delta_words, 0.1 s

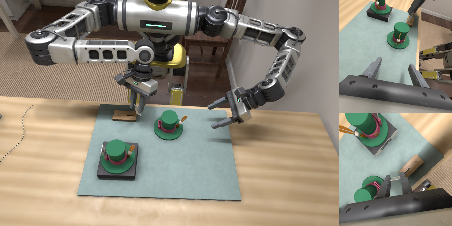R -74 621 473, -13 95 -30, -83 6 55, 25. L 202 626 451, -74 67 -4, -5 1 100, 73. Base. Camera 1567, 5 81 59, 100 -7 0

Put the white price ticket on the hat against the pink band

R right 8 up 1 near 5 tipaway 1 cw 9 tipright 2 close 25 L up 1
